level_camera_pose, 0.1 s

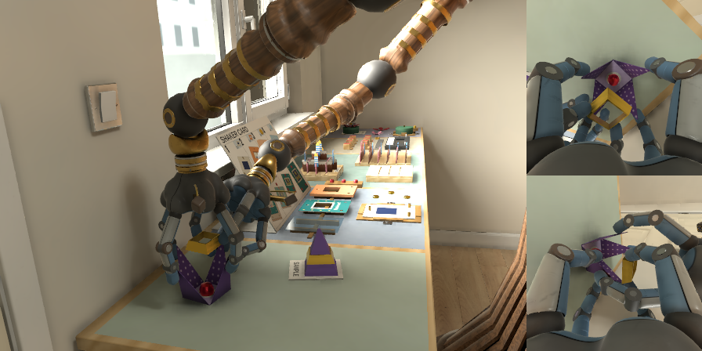R -120 355 852, -47 47 -75, -78 -62 9, 67, tips 0 -42 177, 43 -3 178, -3 44 178, -38 0 176. L -147 365 811, 0 100 0, -54 0 -84, 133, tips 0 82 179, 70 0 179, 0 -70 179, -70 0 179. Base. Camera 444, -2 25 97, 100 7 0
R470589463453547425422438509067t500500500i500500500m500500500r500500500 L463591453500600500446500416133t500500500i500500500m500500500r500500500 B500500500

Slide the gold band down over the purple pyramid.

R470589463453547425422438509052i496503499m503496499 L463591453500600500446500416112t500489500i488500500m500512500r512500500
